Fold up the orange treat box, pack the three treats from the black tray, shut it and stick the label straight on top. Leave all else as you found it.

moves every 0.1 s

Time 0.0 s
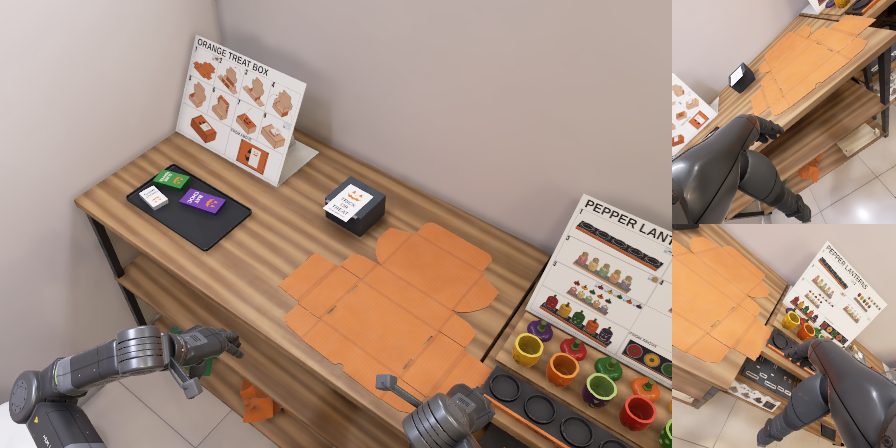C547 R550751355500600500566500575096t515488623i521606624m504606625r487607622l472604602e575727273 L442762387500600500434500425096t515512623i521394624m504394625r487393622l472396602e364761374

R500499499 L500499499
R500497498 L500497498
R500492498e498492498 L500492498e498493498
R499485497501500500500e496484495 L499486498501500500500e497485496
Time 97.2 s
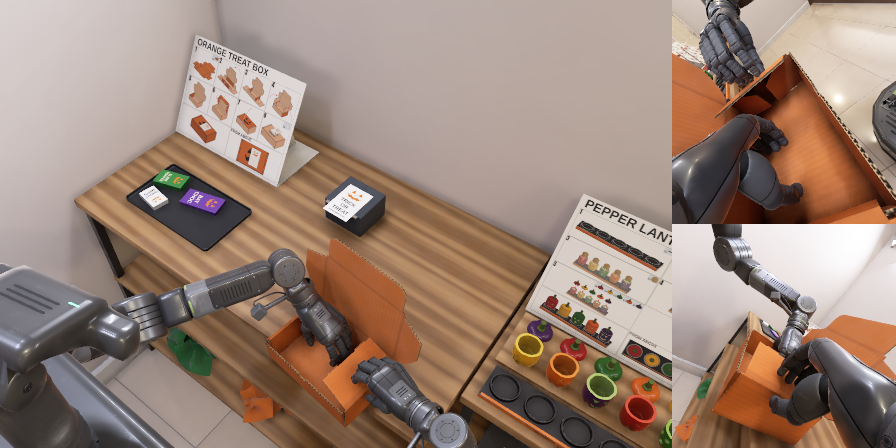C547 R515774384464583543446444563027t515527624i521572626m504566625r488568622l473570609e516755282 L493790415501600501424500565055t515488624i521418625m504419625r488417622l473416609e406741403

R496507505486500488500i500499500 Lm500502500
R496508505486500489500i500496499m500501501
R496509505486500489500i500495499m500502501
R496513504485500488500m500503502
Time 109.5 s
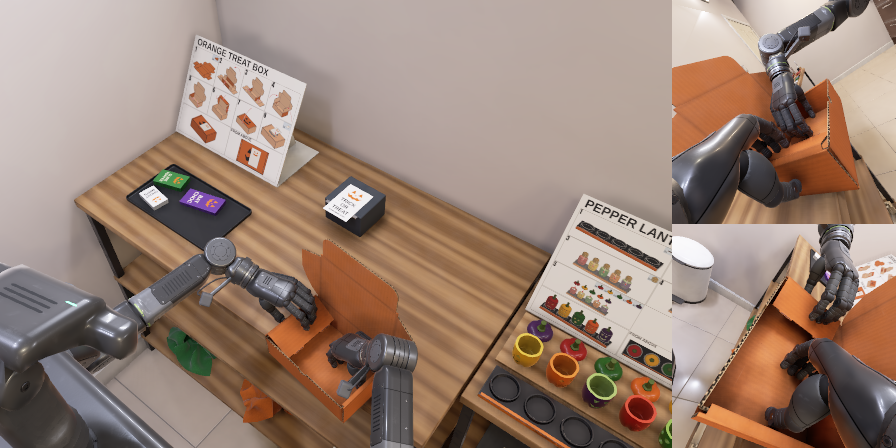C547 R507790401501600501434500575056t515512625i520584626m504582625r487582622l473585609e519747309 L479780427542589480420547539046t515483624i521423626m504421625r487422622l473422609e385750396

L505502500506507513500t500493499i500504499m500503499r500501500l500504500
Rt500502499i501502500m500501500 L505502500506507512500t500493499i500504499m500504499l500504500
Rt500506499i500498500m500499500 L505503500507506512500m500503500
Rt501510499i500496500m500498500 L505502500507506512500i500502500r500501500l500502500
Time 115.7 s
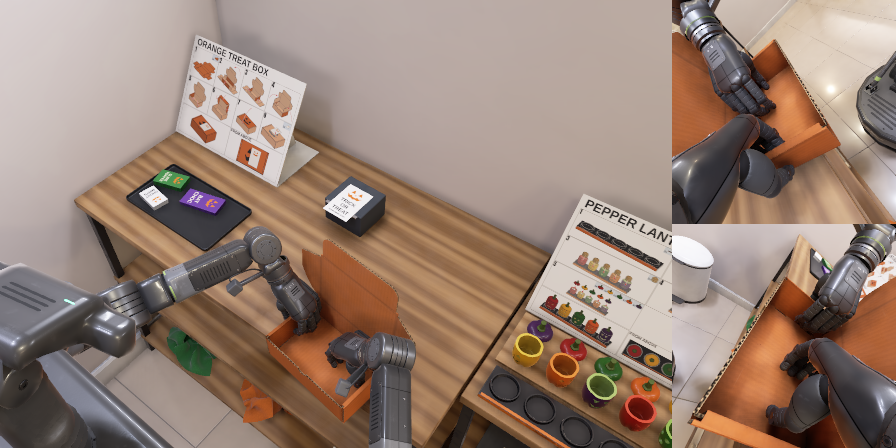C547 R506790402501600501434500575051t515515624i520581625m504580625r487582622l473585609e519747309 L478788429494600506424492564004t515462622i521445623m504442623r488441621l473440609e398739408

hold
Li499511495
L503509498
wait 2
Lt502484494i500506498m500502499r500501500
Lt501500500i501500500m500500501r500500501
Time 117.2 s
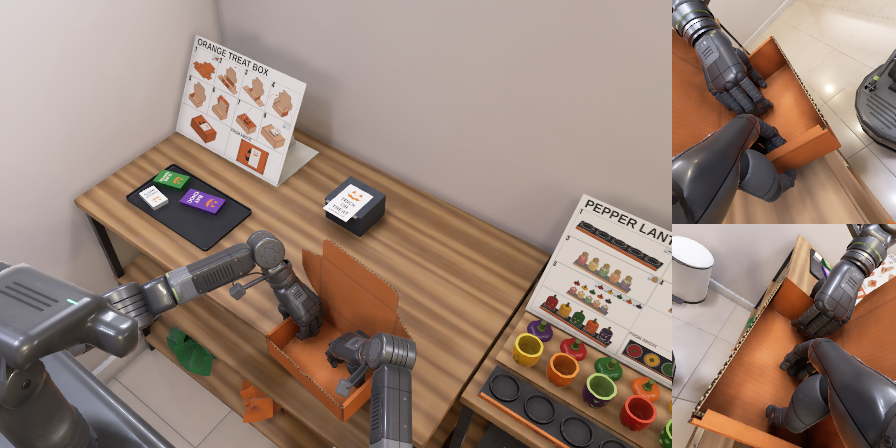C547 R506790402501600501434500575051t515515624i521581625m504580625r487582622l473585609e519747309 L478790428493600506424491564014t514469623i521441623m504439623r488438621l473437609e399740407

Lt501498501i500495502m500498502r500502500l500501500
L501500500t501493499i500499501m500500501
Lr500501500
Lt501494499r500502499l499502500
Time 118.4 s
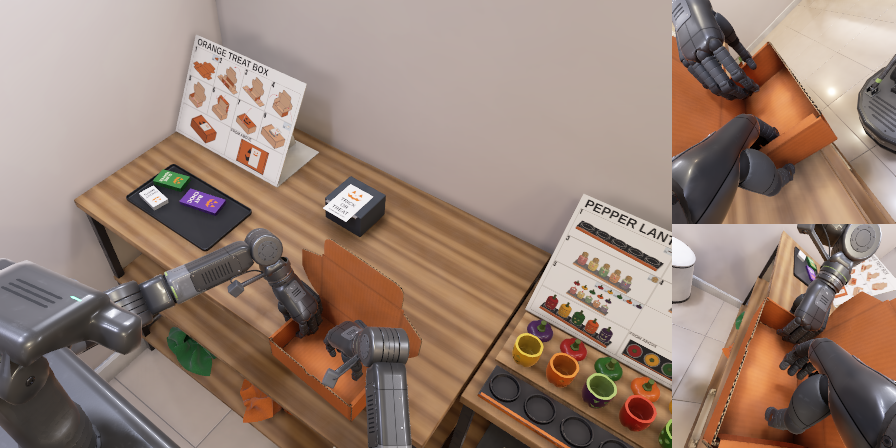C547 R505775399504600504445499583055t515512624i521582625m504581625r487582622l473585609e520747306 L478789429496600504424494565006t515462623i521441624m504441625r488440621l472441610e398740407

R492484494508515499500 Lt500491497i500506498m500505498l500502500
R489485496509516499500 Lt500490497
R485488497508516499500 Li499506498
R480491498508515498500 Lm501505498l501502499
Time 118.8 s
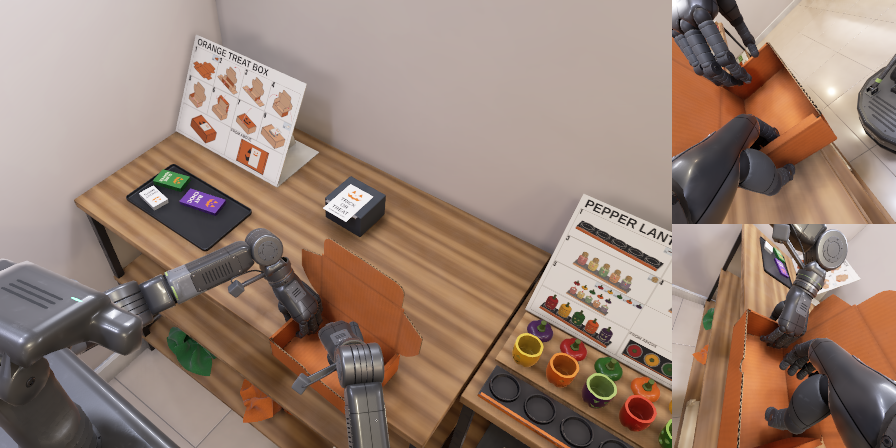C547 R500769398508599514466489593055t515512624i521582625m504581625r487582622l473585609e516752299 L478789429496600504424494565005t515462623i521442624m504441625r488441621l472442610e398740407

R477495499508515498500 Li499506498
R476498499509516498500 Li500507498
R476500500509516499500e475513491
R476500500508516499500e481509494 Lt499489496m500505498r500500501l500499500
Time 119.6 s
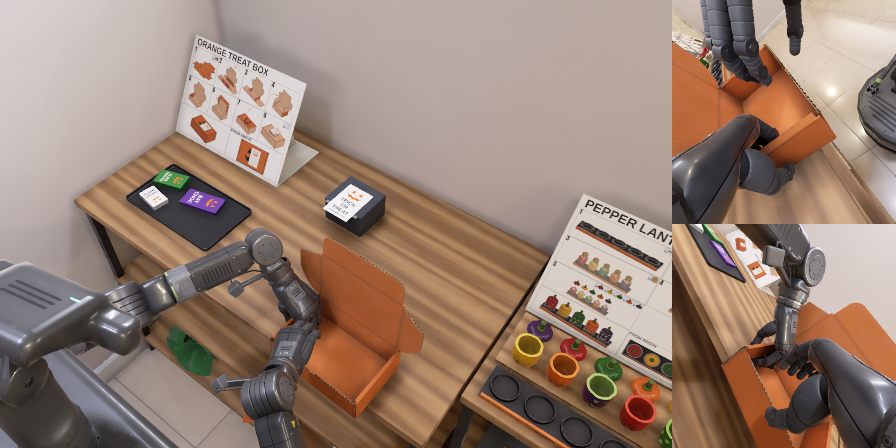C547 R480769400523592532510465593055t515512624i521582625m504581625r487582622l473585609e495762294 L478789429496600504424494565005t515462623i521442624m504442625r488441621l473442609e398740407

R479504510508516498500e464506505
R481505512509516499500e464504508 Lr500502499
R482507513509516499500e472501512
R482507516508514498500e483497520
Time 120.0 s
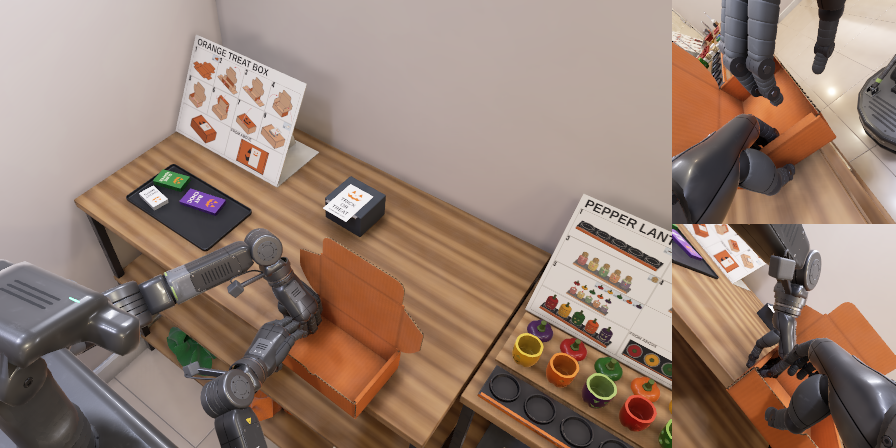C547 R472772406532587536530454584055t515512624i521582625m504581625r487582622l473585609e482764298 L478789429496600504424494565005t515462623i521442624m504442625r488442621l473442609e398740407

R480507522506511498500e491492530
R484509519504507499500e500491529
R492512509e509493517
R499515501e515496508
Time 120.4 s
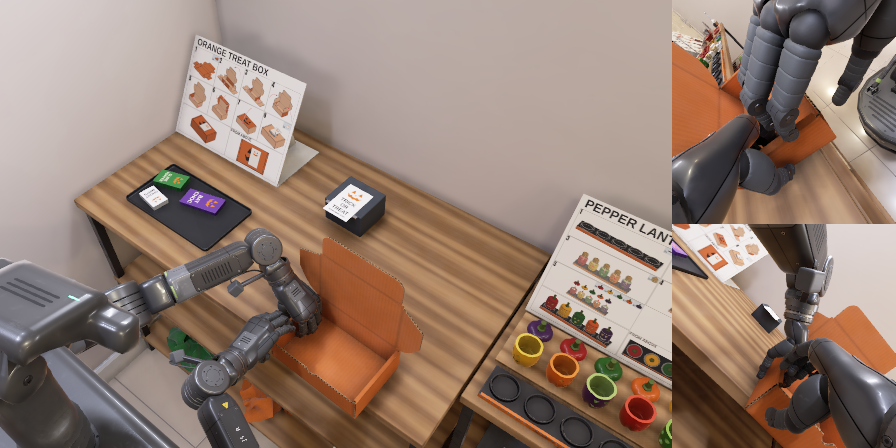C547 R467776413537585538536450578055t515512624i521582625m504581625r487582622l473585609e481761308 L478789429496600504424494565005t515462623i521442624m504442625r487442621l473442609e398740407

R502516498e516496506
R501512498e511497505
Rm501500500e505498503
Ri499498500m501500500
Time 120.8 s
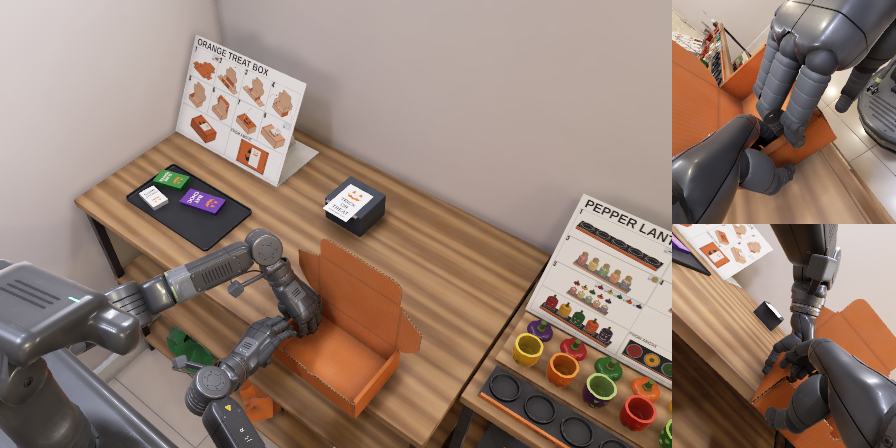C547 R467780413537585538536449578056t515512624i522584625m503582625r487582622l473585609e486759310 L478789429496600504424494565005t515462623i521442624m504442625r487442621l473442609e398740407

Ri498497500
Rm502500500
hold
Ri498496500
R501496499e503499503 Lt498489496i500508497m500505498r500501500
R501488499i497495500m503500500e509495508
R502485498e512495508
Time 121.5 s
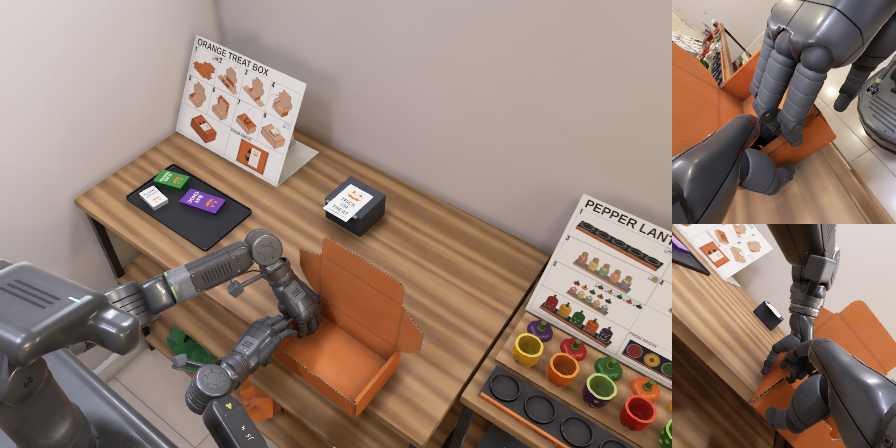C547 R467779413537585538536450578055t515512624i522583625m503581625r487582622l473585609e488759311 L478789429496600504424494565005t515462623i521442624m504442625r487442621l473442609e398740407

R505489495e510497502
R506497494i501500500m500500501
R504499496i501502500m499500500
Ri502502500m498500500
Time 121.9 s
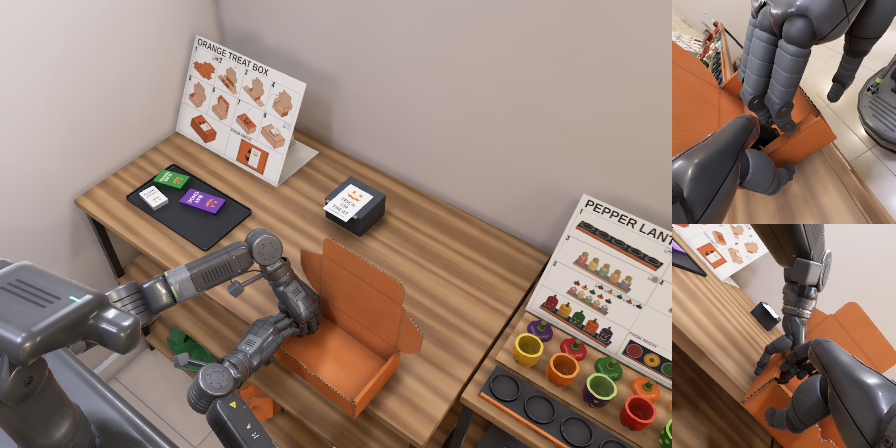C547 R469776411537585538536450578054t515512624i520580625m505582626r487582622l473585609e491758311 L478789429496600504424494565005t515462623i521442624m504442625r487442621l473442609e398740407

Ri501502500
hold
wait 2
R500498497
R501498496
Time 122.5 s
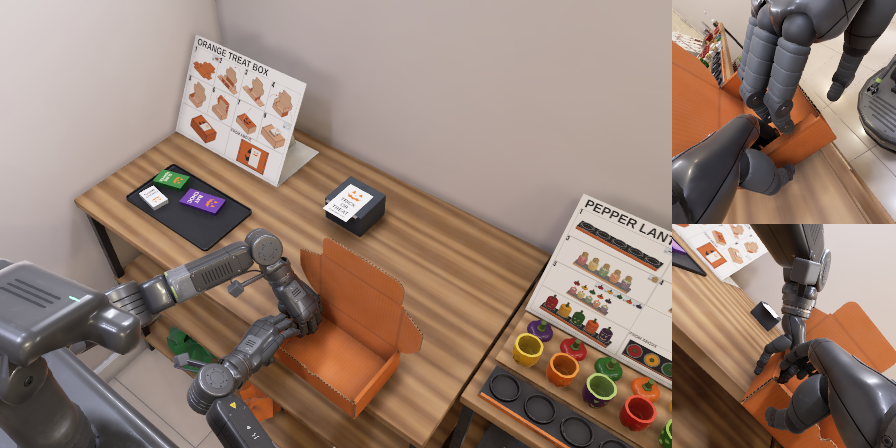C547 R469776411537585538536450579055t515512624i521582625m504582625r487582622l473585609e491758311 L478789429496600504424494565005t515462623i521442624m504442625r487442621l473442609e398740407

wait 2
R500499499
hold
R500500499
R499502500
R499505500
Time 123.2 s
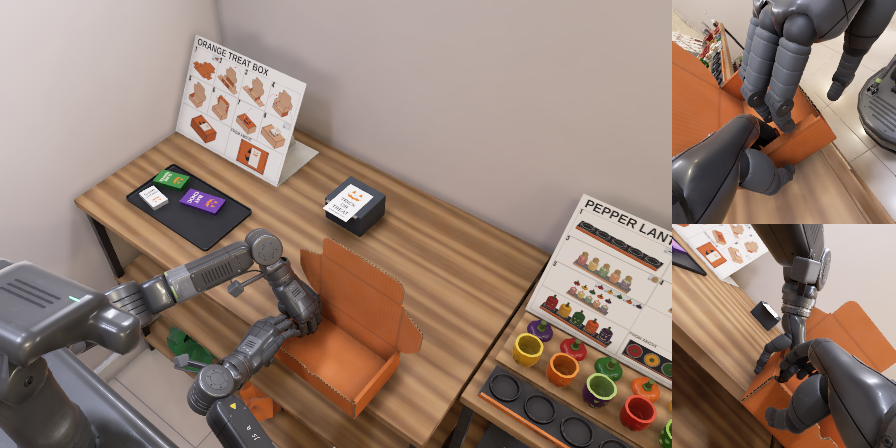C547 R469776411537585538536450578055t515512624i521582625m504582625r487582622l473585609e491758311 L478789429496600504424494565005t515462623i521442624m504442625r487442621l473442609e398740407

R499507500
R500508499
R501511498i500498500
R501511498i500496500
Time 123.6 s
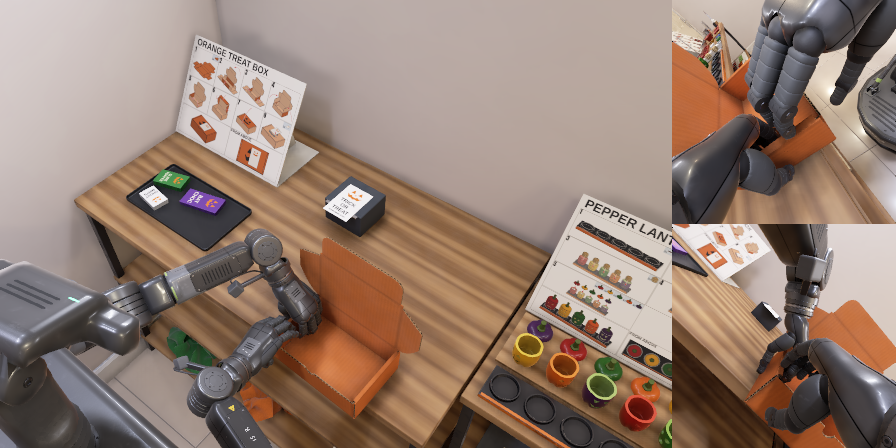C547 R468778411537584539536448578057t515512624i521587625m504582625r487582622l473585609e490758310 L478789429496600504424494565005t514462623i521443624m504442625r487442621l473442609e398740407

Ri500493501
R503508499i501491501
Ri501489501
R503507499497501501500i501488500
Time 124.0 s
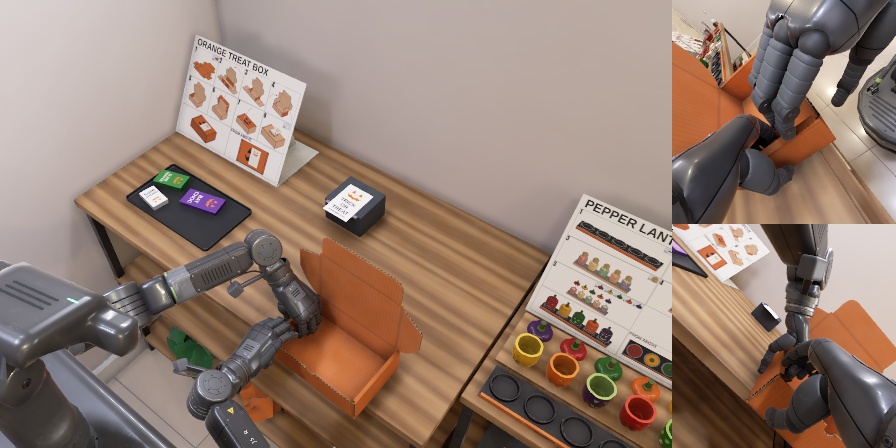C547 R468779411537584540536447577058t515512624i520588625m504582625r487582622l473585609e490759310 L478789429496600504424494565005t513463623i521443624m504442625r487442621l473442609e398740407

Ri501487500
Ri501486500
R503503498i501485500
R503495498i501484500
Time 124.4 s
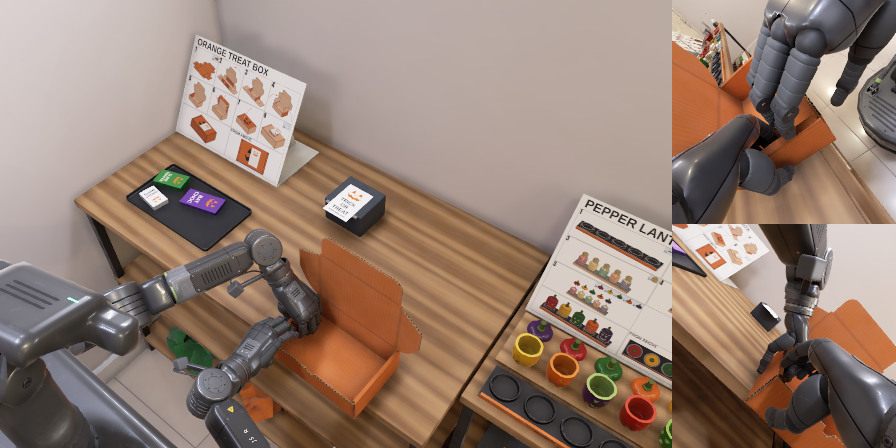C547 R468778411537584539536448577057t515512624i522585625m504582625r487582622l473585609e490759310 L478789429496600504424494565005t513463623i521443624m504442625r487442621l473442609e398740407

R503493498i501484500
R504495497i500487499 L501499499500500500500
R504500496i499492499
R503505497i499495499
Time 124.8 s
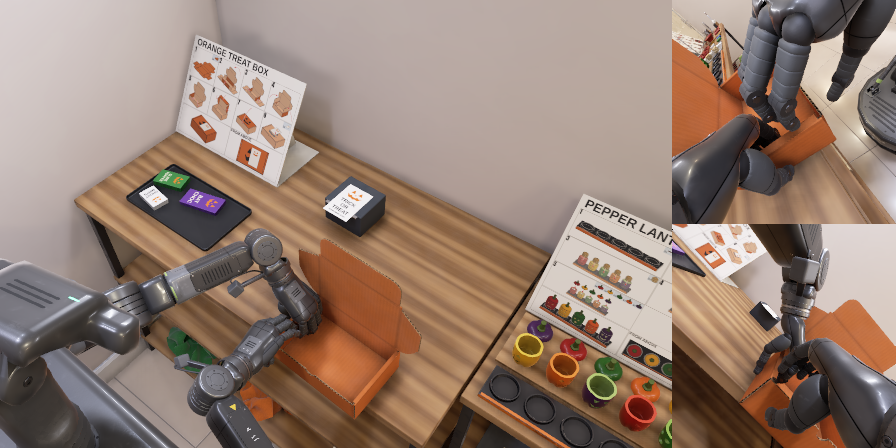C547 R469776411536585538536449578052t515512624i522575625m504582625r487582622l473585609e490758310 L478789429496600504424494565005t514462623i521443624m504442625r487442621l473442609e398740407

R501509498i499497500
R502511498i499498500e502500500 L500500500t501489496i499508497m501505498r501502499
R502513498i499497500 L500500500
R503515498i500497500 L500501500
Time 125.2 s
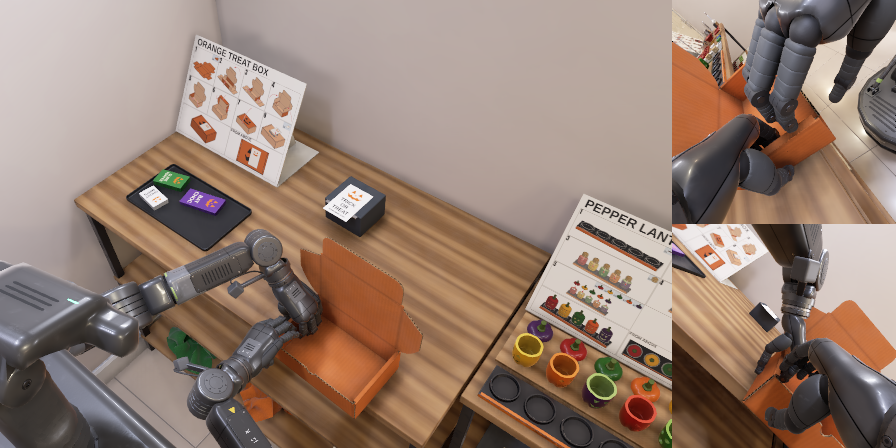C547 R469777411537584540536447577055t515512624i520581625m504582625r487582622l473585609e491758310 L478790429496600504424494565005t514463623i521443624m505442625r488442621l473442609e398740407

R504515498
R504514499
hold
R505512500
Lr500501500
Ri501491500
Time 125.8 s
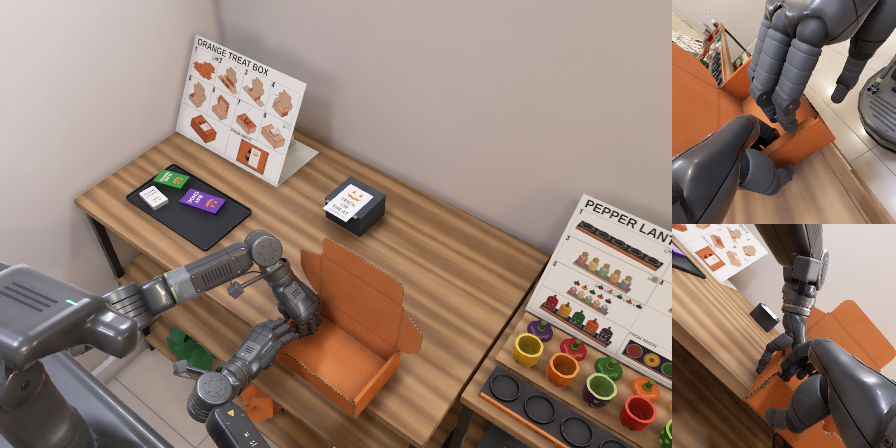C547 R468778410537583541536446577056t515512624i520584625m504582625r487582622l473585609e491759309 L478790429496600504424494565005t513463623i521443624m505442625r488442621l473442609e398740407

Lt502489497
Lt501495499i500504499m500502499
Ri501490500 Lt500501500i500499500m500499500r500500499
Ri502490500 Lr500499500l500499500
L500501500t500501500i500498500m500498500r500498500l500498500
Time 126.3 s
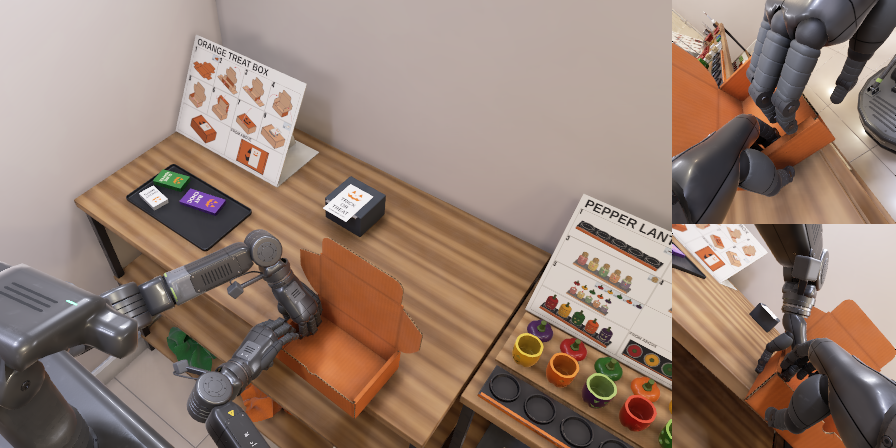C547 R468778410537583541536446576056t515512624i521584625m504582625r487582622l473585609e491759309 L478790428496600504424494565008t513464624i521441624m505441625r488441621l473441609e398740407

Ri501489500 Lt500502500i500498500m500498500r500497500l500497500
Ri501489500 Lt500503500i500497500m500497500r500496500l500496500
Li500497500
Ri501488500 Li500497500
hold
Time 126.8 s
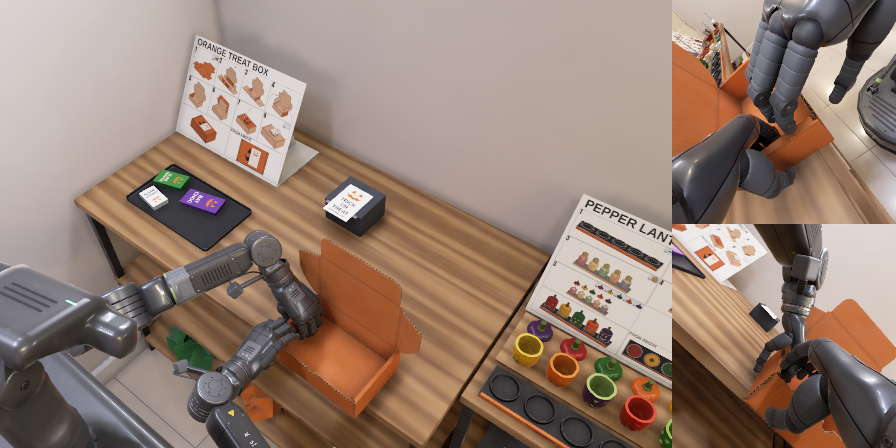C547 R468778410537583541536446576056t515512624i521583625m504582625r487582622l473585609e491759309 L478790428496600504424494565014t513467623i521438624m505438625r488437621l473437609e398740407

Li500498500
Ri501487500 L502500500m500499500
L503499500
Lt500501500i500500501m500498500r500499500l500498500
L502499501t501502501i500501501l500496500
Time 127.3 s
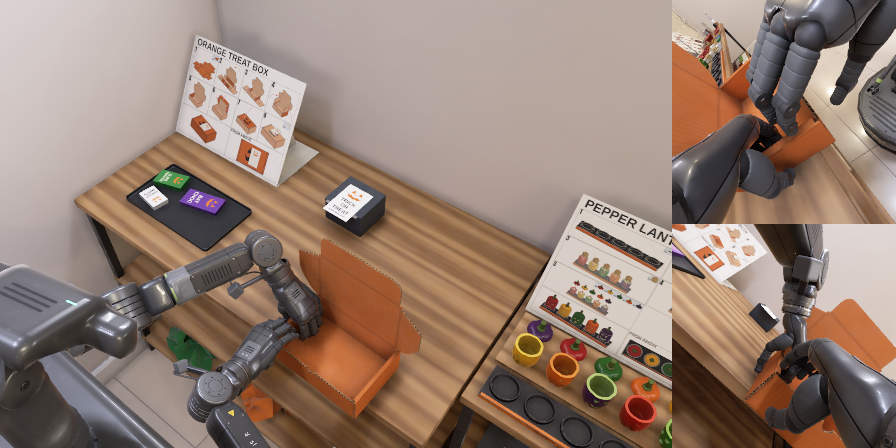C547 R468778410537583541536446576056t515512624i521583626m504582625r487582622l473585609e491759309 L478789428496600504424494565016t513467623i521436624m505437625r488437621l473437609e398740407

Ri500487499 Lt501503501i500500501r500498500
hold
Ri500486499 Lt501502500i500499500
hold
Lt501499500i500501500
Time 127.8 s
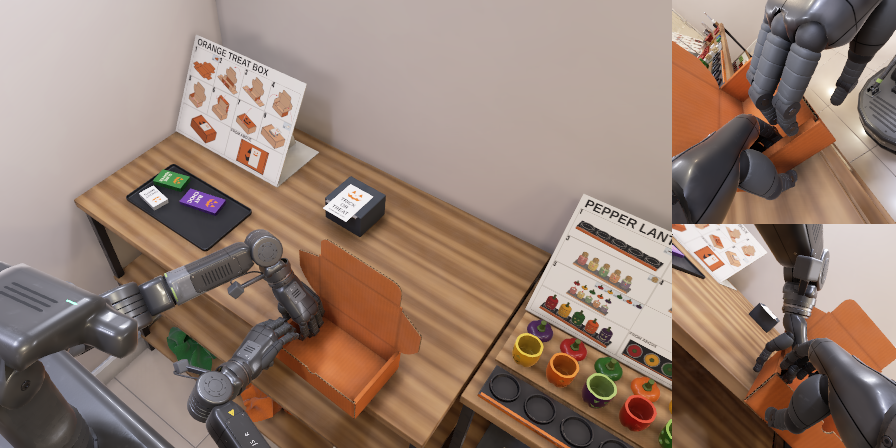C547 R468778411537583541536446576055t515512624i521583625m504582625r487582622l473585609e491759309 L479789428496600504424494565020t515471624i521436625m505436625r488435621l473433609e399740407

L500500501t500495500i500504500m499504500r499504500l499504500
Lt500495500
Ri501486499 L500500501t500495500i500505500m500504500r500504500l500504500
Lt500496500i500505500m500504500r500504500l500505500
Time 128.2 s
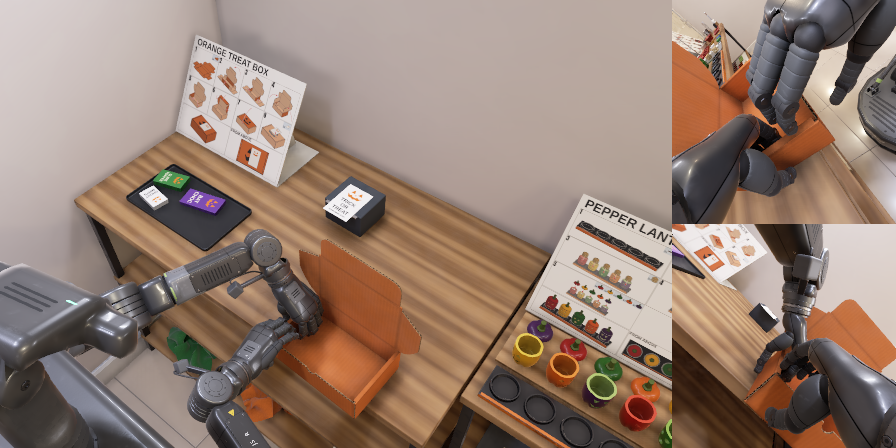C547 R468778411537583541536446576055t515512624i521583625m504582625r487582622l473585609e491759309 L478789428496600504424494565011t515466624i521440625m504440625r487439621l472437609e398740407

R504513499 Lt500496500i500505500m500504500r500504500l500505500
R504514499 Lt500496500i500499500m500505500r500504500l500505500
R504516499i500486499 Lt500499499i500502499m501500500r500506500l500506500
R504517500i500485499 Lt501494498i500504498m500500499l500504500
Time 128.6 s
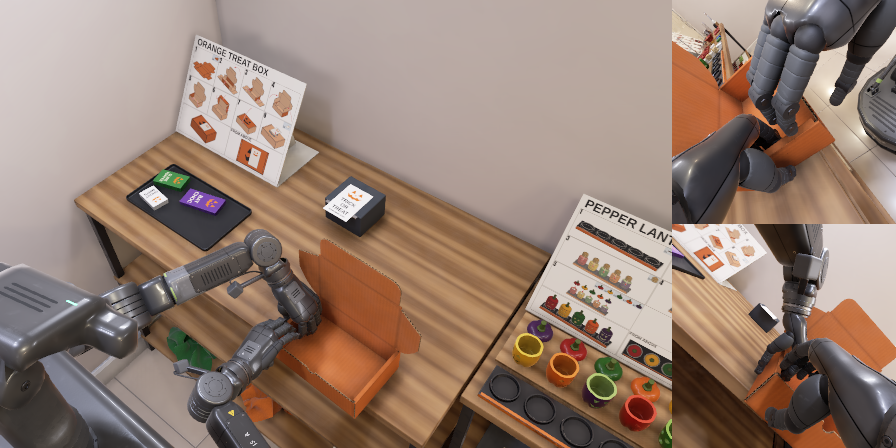C547 R468778411537583542536446576056t515512624i521583625m504582625r487582622l473585609e491759309 L478789428496600504424494565008t515464625i521442626m504442626r487443622l472443609e398740407

R505517500 Lt501491496i500506498m500501498r500501500
Lt501490497m500502499r501502499
Lr501503499
Ri501484499 Lt501492498i499504499r501503499l501501500
Lr500502499
Ri501483499
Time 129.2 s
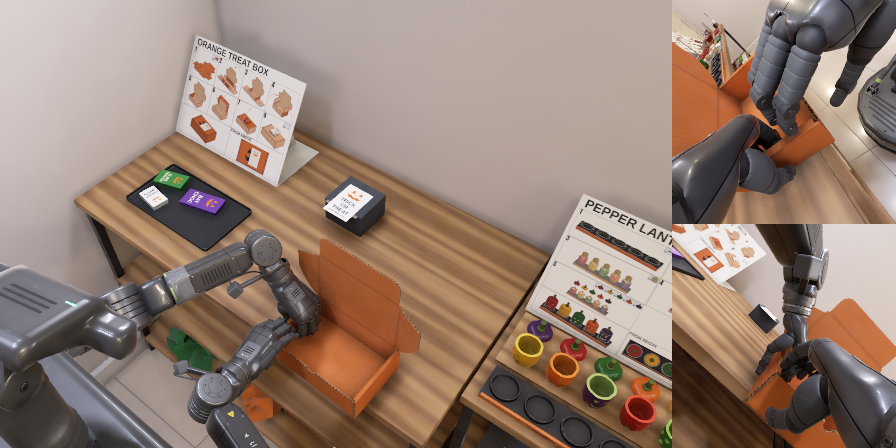C547 R468778411537583542536445576056t515512624i521583625m504582625r487582622l473585609e491759309 L478789428496600504424494565006t515464624i521443625m504442625r487443622l472445609e398740407

hold
hold
R506519500
R506522500
R506524500i501482498
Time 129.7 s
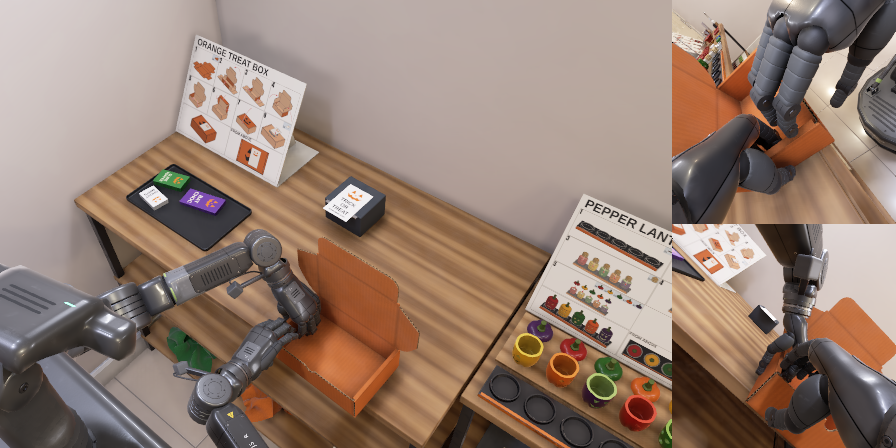C547 R468778411537582543535444575056t515512624i521584625m504582625r487582622l473585609e490759309 L478789428496600504424494565006t515464624i521443625m504442625r487443622l472445609e398740407

R507526500
R508526500 L501501502
Ri500479499
Ri500478499
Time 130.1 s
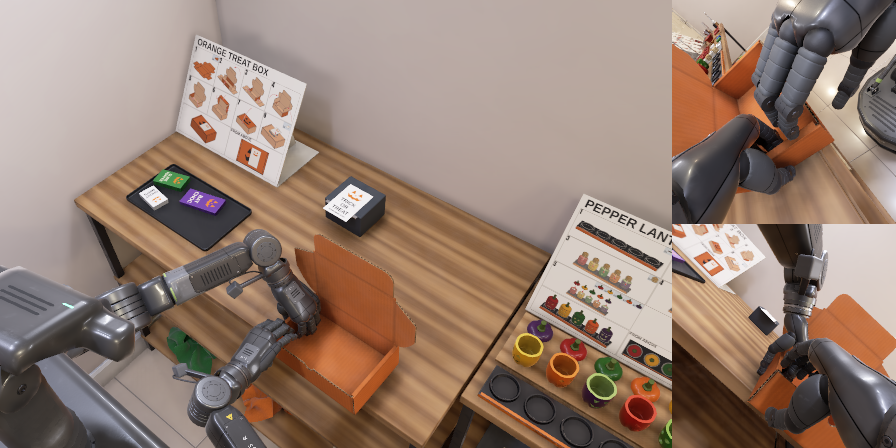C547 R468779411537581545535443575057t515512624i521586625m504582625r487582622l473585609e490759309 L478789428496600504424494565006t514464624i521443625m504442625r487443622l473445609e398740407

Ri500477499
Ri500476499
Ri500475499
Ri500474498
Ri500473498
R510523500i500472498 Lt502493498i500503499m500501500l499500500
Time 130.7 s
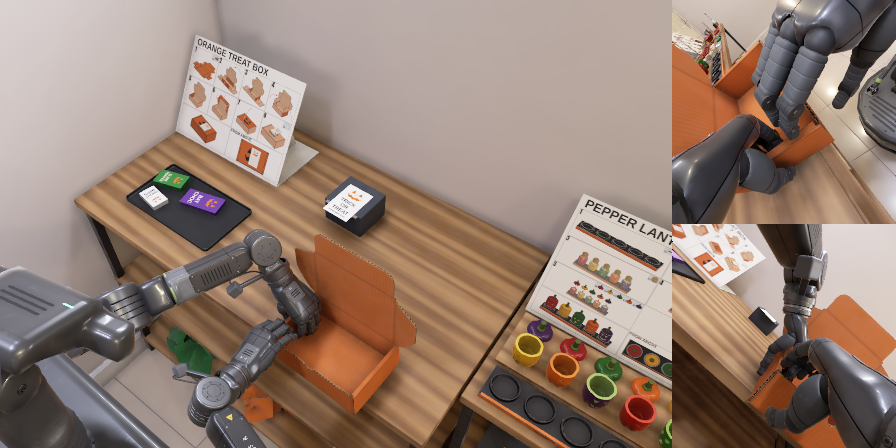C547 R468779411537581545535443574057t515512624i521586625m504582625r487582622l473585609e490759309 L478789428496600504424494565006t514464624i521443625m504442625r487444622l473445609e399740407

R509520500 Lt501498500i500501500m500501500r500501500l499500500
R509518499i500472497 Lt500501500i500499500m500499500r500499500l500499500
R508515499i500472496 L502500501t500501500i500499500m500498500r500498500l500499500
R507513499 L502500500t500502500i500498500m500497500r500498500l500498500
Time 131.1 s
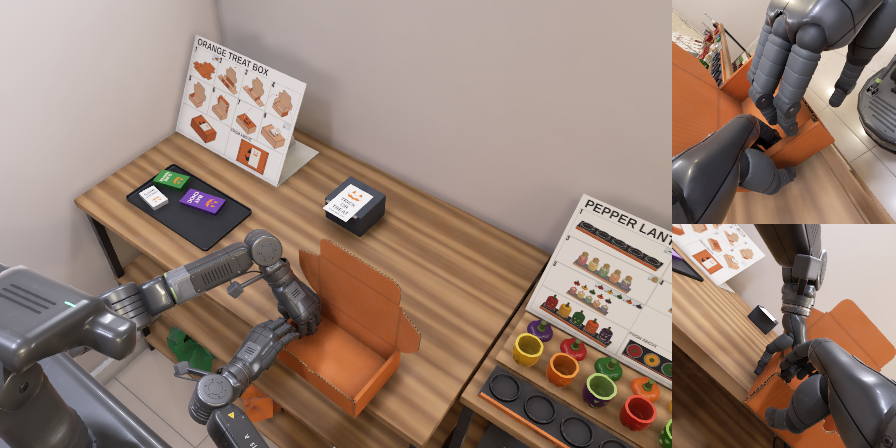C547 R469778411537582543535444575055t515512624i521581626m504582625r487582622l473585609e491759309 L478789428496600504424494565009t514466625i521442625m504441625r487442622l472444610e399740407

R505514499i500474496 Lt500502500i500497500m500497500r500497500l500498500
Lt500506500i500494500m500495500r500493500l500493500
Lt500505500l500491500
Ri500477496 Lt501503500
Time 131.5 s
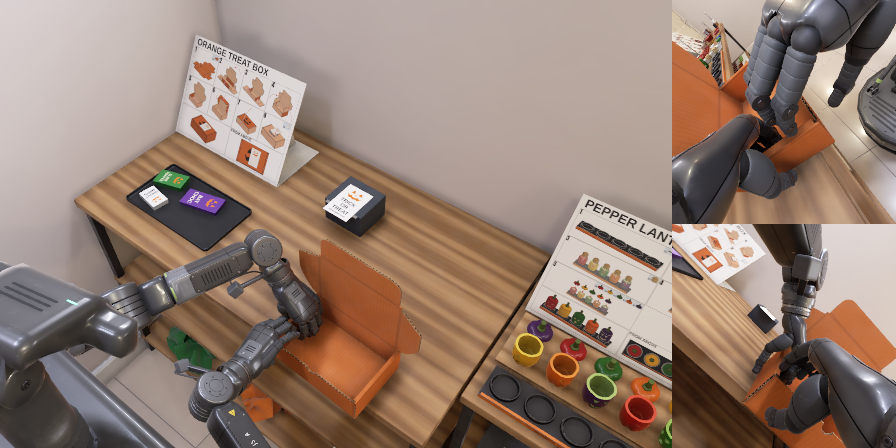C547 R469778411537583542536445576054t515512624i521580626m504582625r487582622l473585609e491759309 L478789428496600504424494565020t514471625i521436625m504436625r487435622l472436610e398740407

Ll500495500
hold
Ri500478496 Lt500502500i500498500m500498500r500498500l500497500
Lt500507500i500492500m500492500r500493500l500493500
Lt500509500i500491500m500491500r500491500l500491500
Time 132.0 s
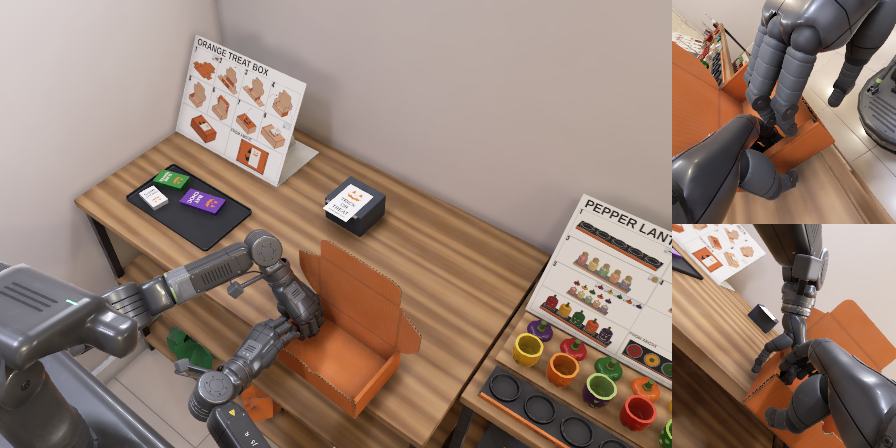C547 R469778411537583542536445576054t515512624i521580626m504582625r487582622l473585609e490759309 L478789428496600504424494565025t515473625i521433625m504433625r487432622l472430610e398740407

Ri500479496
hold
hold
Ri500480496 L501497501
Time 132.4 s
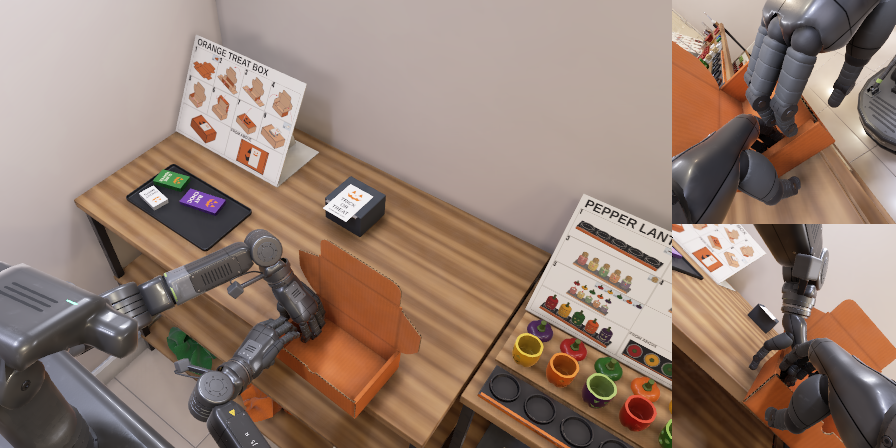C547 R469778411537583542536446576054t515512624i521580625m504582625r487582622l473585609e490759309 L478789428496600504424494565039t515480625i521426625m504426625r487426622l472424610e398740407

L500485501500498500500
L498472502500497500500
L497465501500496500500e490491510
Ri500480497 L496465501499496500500
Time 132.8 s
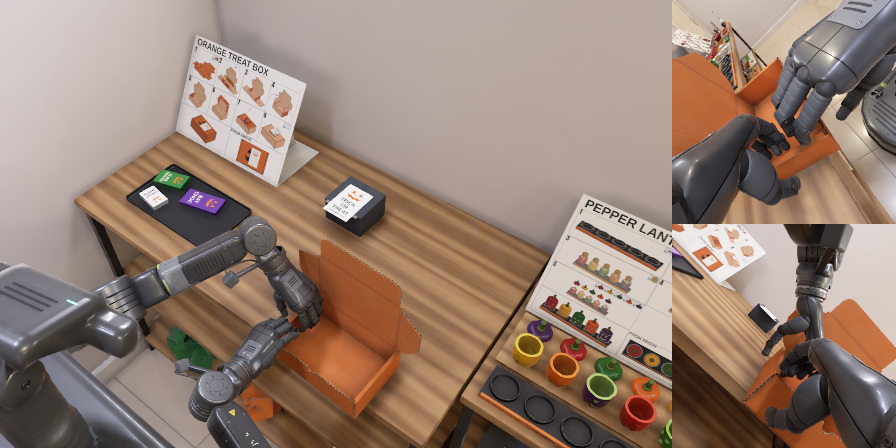C547 R469778411537583542536446576055t515512624i521581625m504582625r487582622l473585609e490759309 L477777428496600504421494561039t515480625i521426625m504426625r487425622l472424610e395738409

L491474505499496501500
Ri500480498 L486484511500496500500
L489499509
L497512503
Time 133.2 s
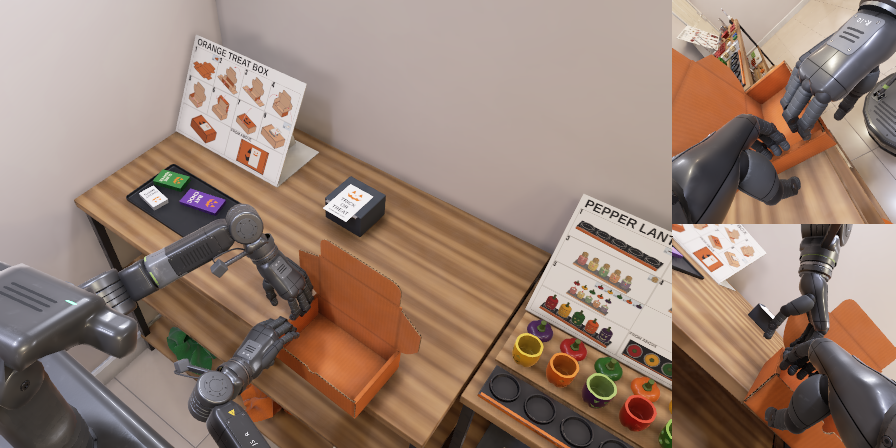C547 R469778411537583542536446576055t515512624i521582625m504582625r487582622l473585609e490759309 L472772431497600504418495558038t515480625i521427625m504427625r487425622l472424610e390736412

L501518501499500501500
L501521502
L500521502m500497502
L498520503i500496502
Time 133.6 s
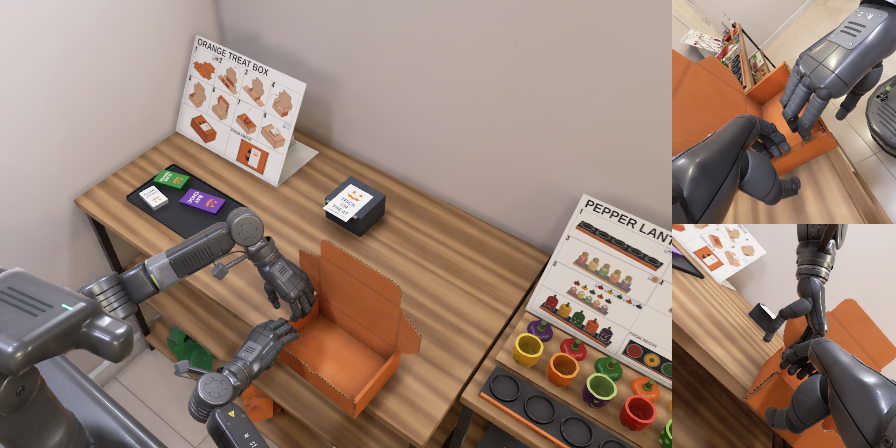C547 R469778411537583542536446576056t515512624i521583626m504582625r487582622l473585609e490759309 L474773430499600502419498558035t515480625i521430624m504430623r487425622l472424610e391736411

Ri499478497 Li500494502m499494504
Li500493502m499493504
Lm499492505
Li500492503m499491505
R505512499i500477497 Lt500502500i500489502m499488505r500498500l500498500
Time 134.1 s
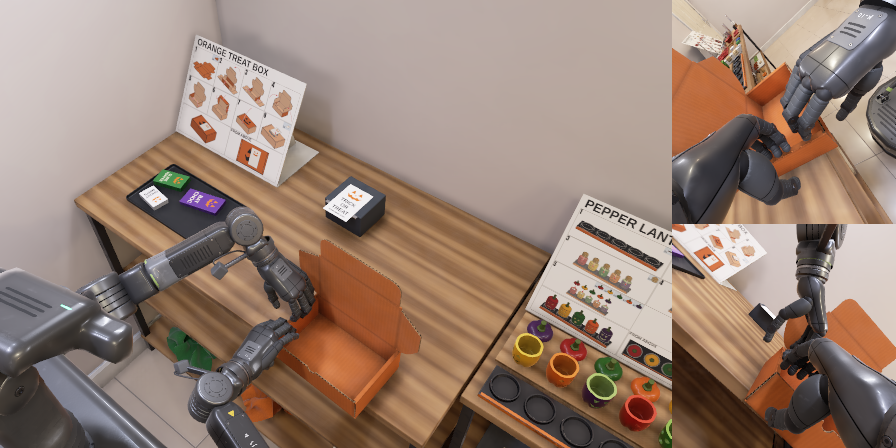C547 R469778411537583542536446576056t515512624i520583626m504582625r487582622l473585609e490759309 L473773431499600502419498558036t515480625i521430625m505430623r487425622l472424610e391736411

R505503499 Lt500508500i500481502m498480505r500492500l500493500
R504493500e503498504 Li500479501m498478504
R503485500 Li499479500m498478504l500495500
R504479500498499501500i500499499 Lm498478504
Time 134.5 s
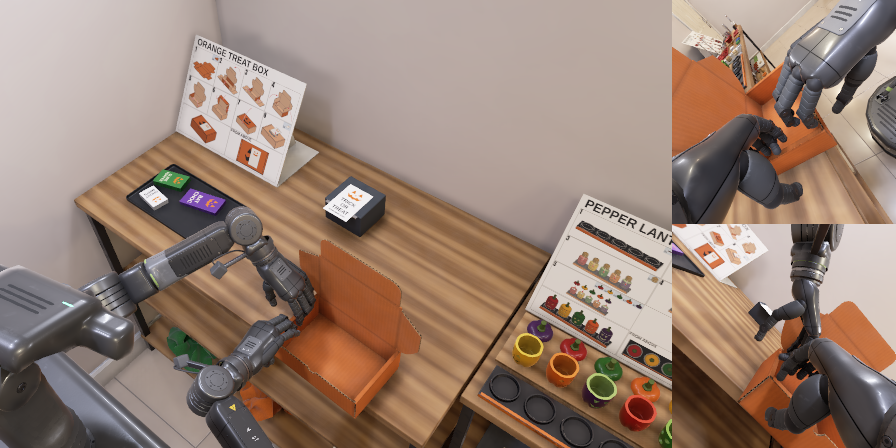C547 R469774410537585538536449578045t515512624i520561623m504582625r487582622l473585609e491758311 L473774431499600502419498558055t515487625i521409626m505426621r487418622l472416610e391737411

R514478496497496501500i500514502 Li500504499m497477505
R524482493495491500500i501518503 L499515501i500509500m497476506
R526486493493487501500i501514502 L500502500i501509500m496475506
R523491495491484501500e539488493 L500489501501498504500
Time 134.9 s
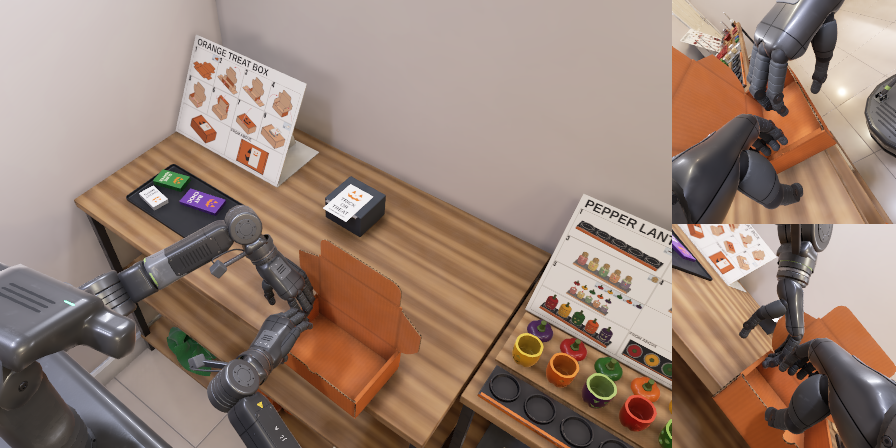C547 R478767407530588536525456586054t515512624i521580626m504582625r487582622l473585609e501756308 L473773431497600503418496558061t515488625i521417625m502408627r487418622l472416610e390736411

R521494496491483501500e540484494 L494485504500493500500i500502500m498485503
R520495496491483501500 L487483509499487494500m502510499
R519497496491483501500 L481488509498484492500m503515498
R518499496492483501500 L482490509498483492500m502513498
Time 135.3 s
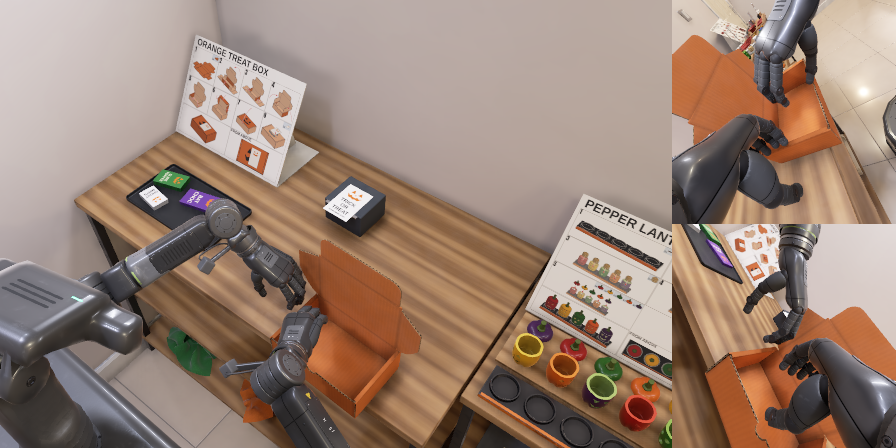C547 R486766406521593530501469595055t515512624i521581626m504582625r487582622l473585609e518749306 L467767435505600501409504541057t515488625i521418625m504414626r487418622l472416610e382737410

R520501496492483502500 L483491509498483492500m501506499
R521502497491483502500 L485491509498483492500
R522501497491483502500 L485491510499483492500
R521501497491482502500 L486491510499483491500m500501500
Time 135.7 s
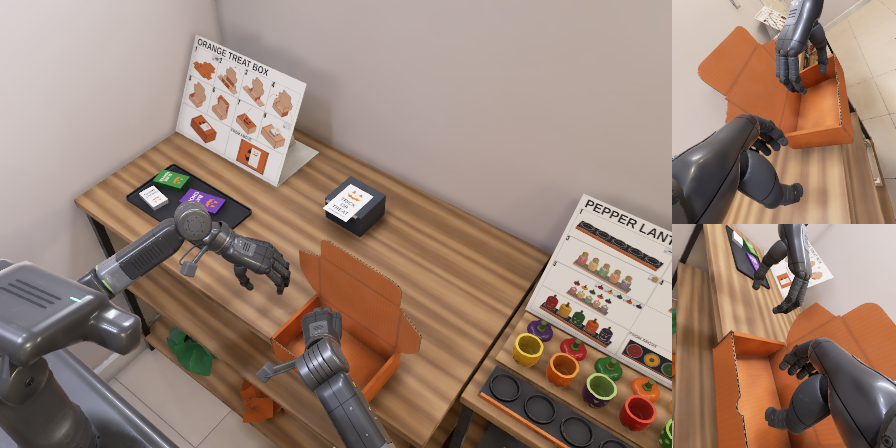C547 R494767405513597522477481595055t515512624i521581626m504582625r487582622l473585609e531739304 L461764440517598501403517516056t515488625i521418625m504418625r487418622l472416610e369739406

R520502497491483501500 L489492511498484491500
R519503498491483501500 L493493512498484492500
R519503498491483502500 L500496512498483492500
R520503498491483502500 L506499513498483492500
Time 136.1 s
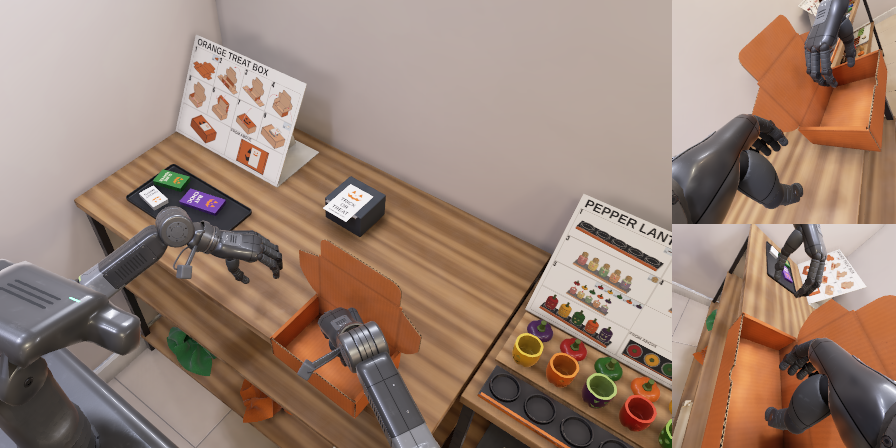C547 R502768404507599512454493588055t515512624i521581626m504582625r487582622l473585609e539728305 L460761446529596504405529491055t515488625i521418625m504418625r487418622l472416610e363742401

R519505498492483502500 L511501512498484492500
R517507499492483501500 L512503512499483492500
R513511499491483501500 L513503512499483491500
R509517499492483501500 L513502512499483491500
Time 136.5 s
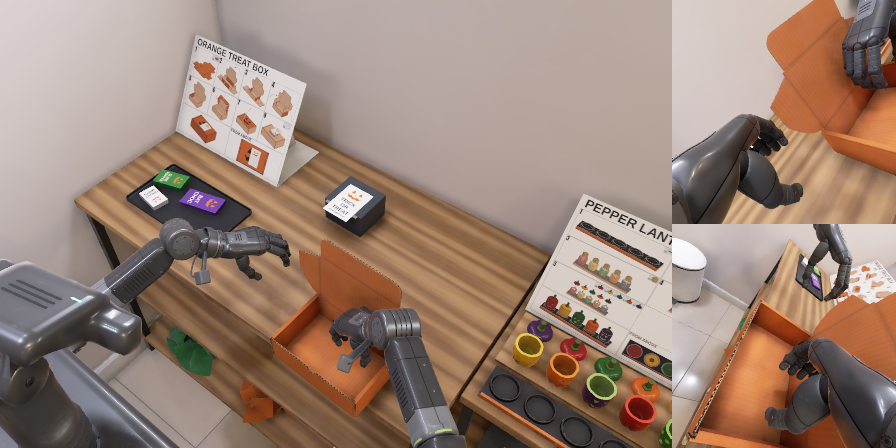C547 R509773404504600500433502574055t515512624i521581626m504582625r487582622l473585609e540722311 L465763452539591510414540468055t515488625i521418625m504418625r487418622l472416610e366747395

R504532499495489501500 L513502511499483492500
R502543499 L513502511499483492500e522518481
R501538498 L515502511498483491500e527518479
R501524499 L516501511498483491500e530516479
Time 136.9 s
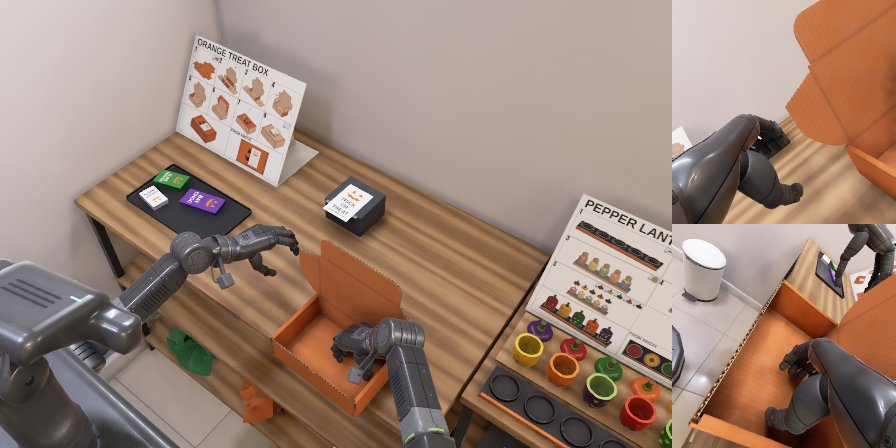C547 R510788404503600497428504570055t515512624i521581626m504582625r487582622l473585609e535727314 L472764458547586518431549447055t515488625i521418625m504418625r487418622l472416610e375755388

R500518499 L517502510499483492500e535515477
R499517499 L517502508499485493500
R501516497i499503500 L512502504499490496500
Ri499505500 L505501502500496498500
